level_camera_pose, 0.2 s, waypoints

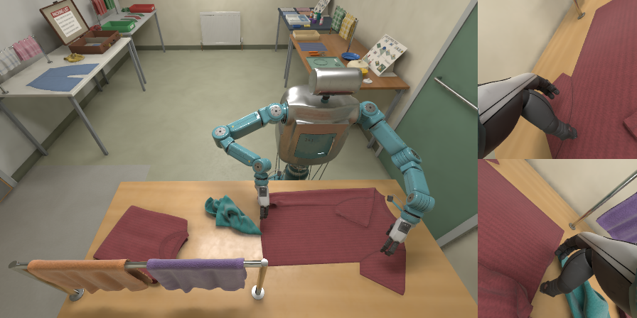R 112 924 557, 0 100 0, -3 0 -100, 67, tips 15 6 124, 21 87 125, 4 88 125. L 630 925 394, 0 100 0, 57 0 82, 80, tips 15 1 125, 22 -94 126, 4 -94 125. Base. Camera 1793, 0 72 70, 100 1 0
R528731389500600500497500400067t500500500i500500500m500500500 L658731348500600500557500582080t500500500i500500500m500500500 B500500500

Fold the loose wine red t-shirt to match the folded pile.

R530729377500600500477500403074t500496500i500504500m500504500 L657731344500600500537500593080i500501500m500501500
